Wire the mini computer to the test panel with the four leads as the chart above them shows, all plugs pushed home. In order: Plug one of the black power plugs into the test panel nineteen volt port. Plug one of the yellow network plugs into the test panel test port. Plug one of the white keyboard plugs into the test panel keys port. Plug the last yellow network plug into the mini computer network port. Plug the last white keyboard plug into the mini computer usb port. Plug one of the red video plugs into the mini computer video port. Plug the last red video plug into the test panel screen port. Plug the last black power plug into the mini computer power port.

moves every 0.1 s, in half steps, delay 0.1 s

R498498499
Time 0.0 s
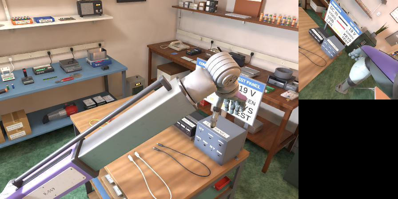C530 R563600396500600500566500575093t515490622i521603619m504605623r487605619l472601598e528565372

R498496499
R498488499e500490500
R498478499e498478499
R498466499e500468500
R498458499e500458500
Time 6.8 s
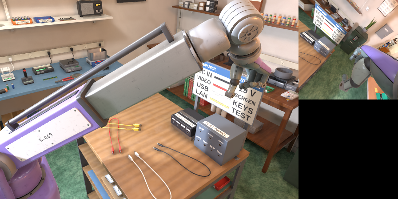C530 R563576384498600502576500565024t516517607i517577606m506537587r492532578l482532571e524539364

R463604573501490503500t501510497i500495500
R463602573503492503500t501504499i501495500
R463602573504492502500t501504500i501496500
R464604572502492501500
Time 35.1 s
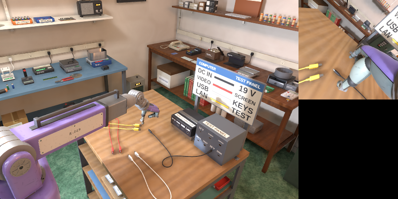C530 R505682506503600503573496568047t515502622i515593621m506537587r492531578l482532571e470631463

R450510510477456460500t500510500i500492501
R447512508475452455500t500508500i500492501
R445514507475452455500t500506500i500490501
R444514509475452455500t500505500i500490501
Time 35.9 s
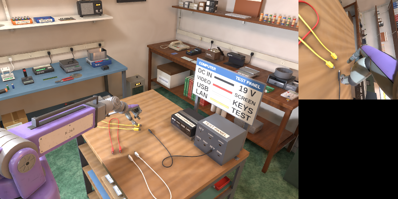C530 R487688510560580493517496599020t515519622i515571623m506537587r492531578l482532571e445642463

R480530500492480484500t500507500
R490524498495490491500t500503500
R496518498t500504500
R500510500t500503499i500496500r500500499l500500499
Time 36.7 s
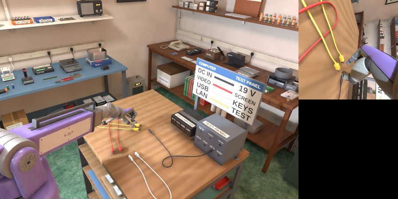C530 R485694510567574495508500600009t515527622i515567623m506537587r492531578l482532570e442647463

R499504497500502500500
R497518497500504500500
R497530497500506500500
R499538497
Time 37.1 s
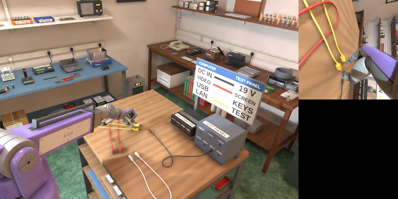C530 R484698510566574493510500600009t515527622i515567623m506537587r492531578l481532571e441650464

R499532497
R499522497
R499510497
R501504498
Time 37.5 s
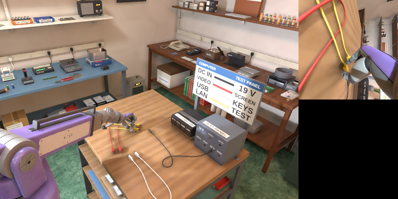C530 R484703510567574493511500599009t515527622i515567623m506537587r492531578l481532571e441654464

hold
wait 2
Rt500504500i500498500
Rt500506500i500497500
Ri500497500
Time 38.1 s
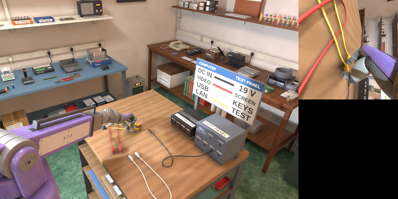C530 R484703510566574493511500599007t515529622i515567623m506537587r492531578l481532571e441655464

Rt500505500i500496500
Rt500505500i501495500
Ri501495499
Rt500505500i501495499
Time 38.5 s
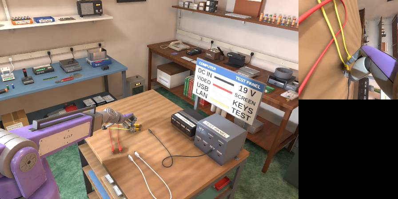C530 R484703510566574493511500599000t515535622i516562622m506537587r492531578l481532571e441655464

Rt500503498i500497499l501500500
Rt501510496i501491498m500499497r500499497l501500498
Rt502516493i502484496m500498496r500499496l502499496
Rt502515494m500498496r500499496
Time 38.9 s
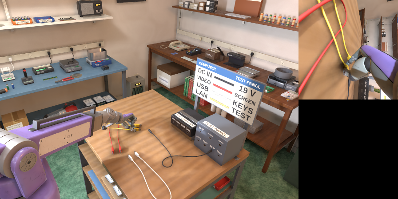C530 R484703510566574493511500599000t515537622i516560622m506536584r492531576l482532569e441655464

Rt502509497i502491498m500498496r500499496l502499496
Rt502508497i501495499m500498496r500499496l502499496
Rm500499496r500499496
Rm500499496r500499496l501499496
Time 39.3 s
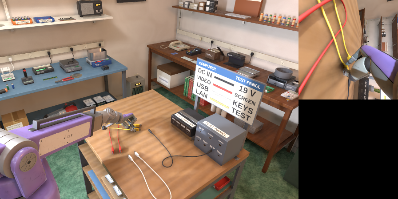C530 R484703510566574493511500599000t515536622i517560622m506533580r492529572l484530564e441655464

R501496498t502510496i501492498m500499496r500499496
R501490498t502512495i501489497m500499496r500499496l500500497
R502480496m500499496r500499496
R505468489496498498500t502514495i502487496m500499496r500499496l500501498
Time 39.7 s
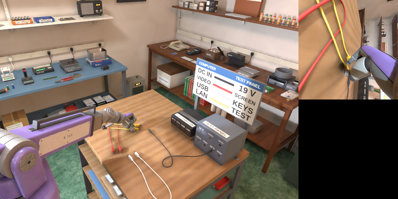C530 R484702510566574493511500599000t515537622i516560622m507533575r492528569l483530560e441654464

R513458479490496498500m500500496r500500496
R526456463480494496500l501501498
R540458445469490491500m500501498
R551466424457486489500r499501498
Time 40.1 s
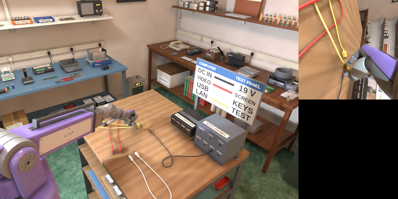C530 R488694505568572488508509599000t515537622i516560622m507532571r492528565l483531557e443647462

R560472412450482486500t501515495i502486496r499501498
R565478406447482487500t502517493i503483494
R568480405445482486500t502520491i503480493
R571484406443482485500t503522490i504476491
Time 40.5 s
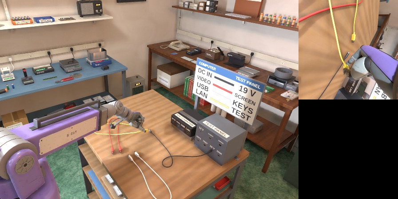C530 R502688485578557474497545589000t515538622i516560622m507533570r492529564l483531557e453639454

R575488412443480485500t504525488i505474490
R584496418443480485500t504527486i505472488
R592502425444482483500
R600510431444482483500r500500498
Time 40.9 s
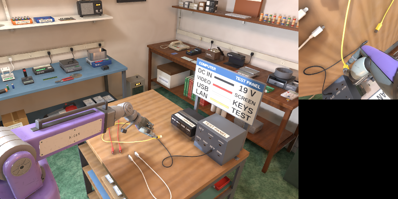C530 R516687471586540468492572569000t515538622i516559622m507533570r492529564l483531557e460639451

R602514436444482483500
R604516437443482485500
R603516439443482485500
R602516447450482486500
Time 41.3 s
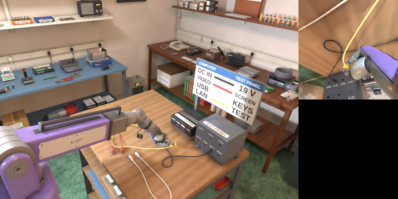C530 R536689458593518468494593536000t515538622i517559622m507533570r492529564l483531556e474645450

R597516460456484486500
R590516481467488491500
R581516503477492493500
R571516521
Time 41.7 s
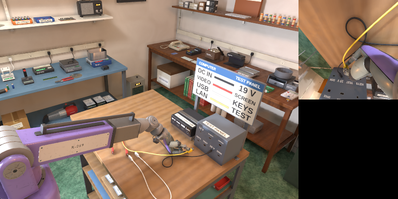C530 R555691452597503475499600509000t515538622i517559622m507533570r492529564l483531556e488654450

R558514533
R543510531
R534508523t505524489i503476491m500500499
R521504513t504516494i502484495
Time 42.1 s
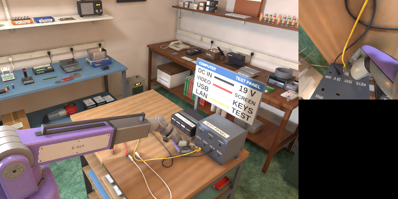C530 R566694458597501475500600506000t515538622i517559622m507533570r492529564l483531556e499658456

R510500506t504512495i501487496
R504498502
hold
Rt502513495l500500501
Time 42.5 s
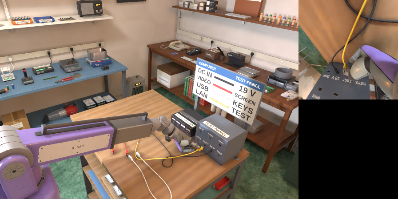C530 R569695460597501476500600506000t517537622i517560622m507533570r492529564l483531556e502659458

hold
hold
R500496500495498502500
R500492500491494505500
R500490500491492507500
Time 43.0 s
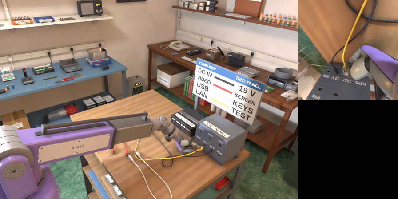C530 R569694460597501476499600504000t517537622i516560622m507533570r492529564l483531557e503658459

R500492500491494505500
R500494500
R500496500497498501500
Rt500513495
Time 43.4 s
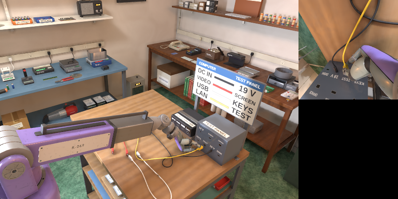C530 R569693460598503480497600499000t517537622i516560622m507533570r492529564l483531557e503657459

hold
hold
hold
R503498499503500497500t501515494i502485495
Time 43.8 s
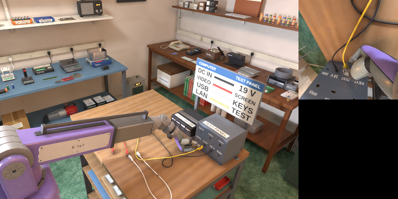C530 R569693461598503480496600499000t516537622i516560622m507533570r492529564l483531557e503657459

R506498502506500496500
R509498504t502515494
R510498506
R509498504
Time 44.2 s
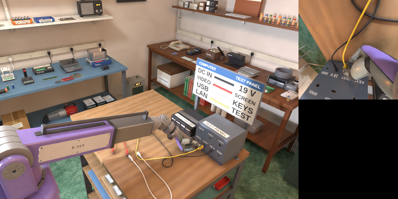C530 R570693461598502480498600501000t515537622i516560622m507533570r492529564l483531557e504657459

R507498503
R507498503t501518492i503481494
Rt501521490i504478492
Rt502524489i505474490
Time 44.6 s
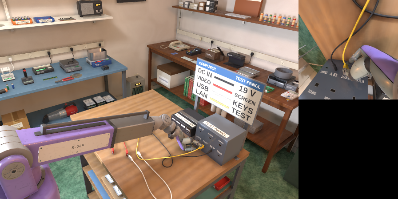C530 R571693462598502480498600501000t517538622i516560622m507533570r492529564l483531557e505657460

Rt502526487i506471488
Rt502529485i506468486
Rt503533482i507465483
R508498501t503533481i507464482
R512498503
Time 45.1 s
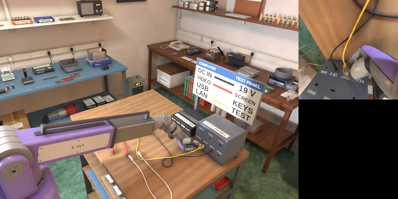C530 R571693462598502480498600501000t516538622i516559622m507533570r492529564l483531557e505657460

R512498503500496500500
R513496505500494500500
R517496507500492500500
R520496508500492500500
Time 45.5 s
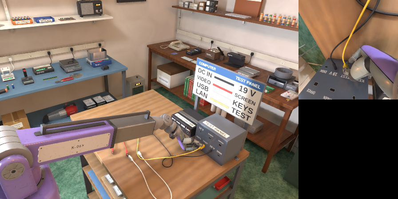C530 R572693463598502482498600501000t517538621i517559622m507533570r492529564l483531557e506657460

R520498508501492498500
R517498507501492498500t504534480
hold
hold
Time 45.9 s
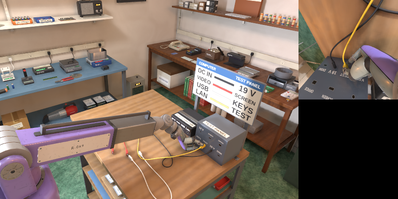C530 R573693463599502486498600501000t518539621i517559622m507533570r492529564l483531557e506657458

hold
R508500501t501518492i503481493r500500499
R502500496t499500500i500501500r500500499l500500499
R502502496t500499500r499500500l500500499
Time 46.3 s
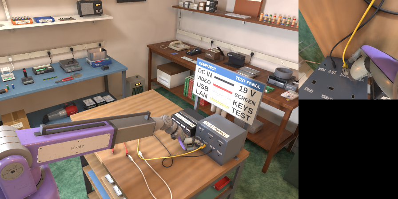C530 R573693464599502487498600501000t518538622i520560622m507533570r492529564l483531556e506657458

Rr499500500l500500501
Rt500500499i499500500r500500501l500500501
Rt500500499i499501500r501500500
R499498497t500496500i499505501m500500501r501500500
Rt499492500i499507501m500502505r500500503l500500506
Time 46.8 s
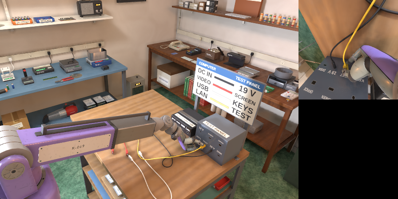C530 R573693463599502487498600501000t518535621i517562622m507533570r492529564l482531557e506658458

Rt498492500i499505500m500501510r499502510l500500509
Rt498496500i499502500m500502512l501500508
Rm500501507r499501506l500501507
Rm500501503r499501503l500502504
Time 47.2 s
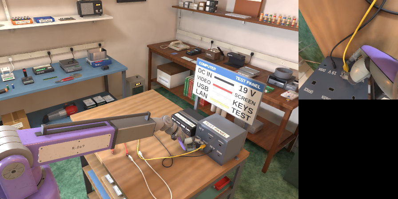C530 R573693463599502487498600501008t516527622i515567623m507534581r492530573l482531565e506658458

Rm500501503r500501503l500502504
Rr500501503
Rm500501503
Rm500501503
Rl500500501
R496498498
R493498497l500500501
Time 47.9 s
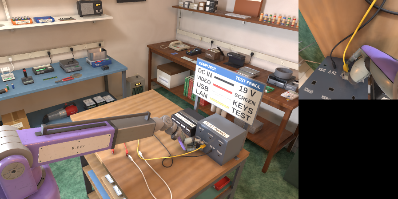C530 R573693463599502487498600501009t516528622i515567623m507536587r492531578l482532570e505657458

R484498496l500500501
R478496495
R468494493
R460490492
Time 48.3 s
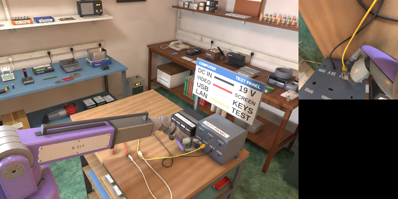C530 R569693463599502487498600501009t516528622i515567623m507536587r492531578l482532570e502657457

R456482486
R456468482
R461448479
R468430483
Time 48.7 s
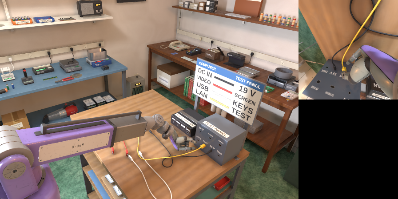C530 R560687460599502488498600501009t516528622i515567623m507536587r492531578l482532570e493652453

R478422484
R489422491
R496436494500502500500
R499452497
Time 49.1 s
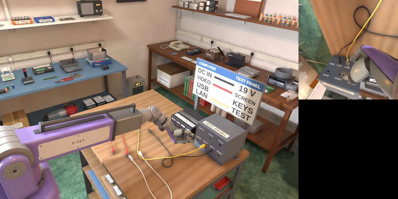C530 R557673458599503487498600501009t516528622i515567623m507536587r492531578l482532570e490639451

R501470498
R501486498
hold
hold
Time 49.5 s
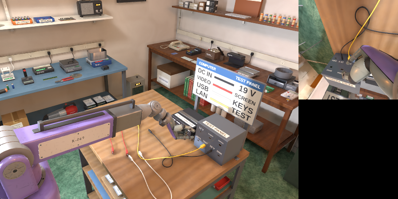C530 R558669458599502487498600501009t516528622i515567623m507536587r492531578l482532570e490636451

hold
B499493500
B498482500
B496469500
B495459500
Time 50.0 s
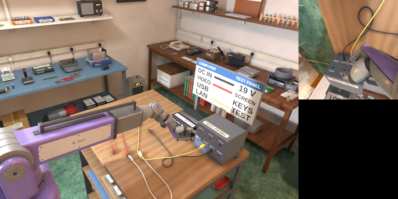C530 R560669454599502487498600501009t515528622i515567623m507536587r492531578l482532570e492637448

B494449500
B493442499
B493437499
B493436500
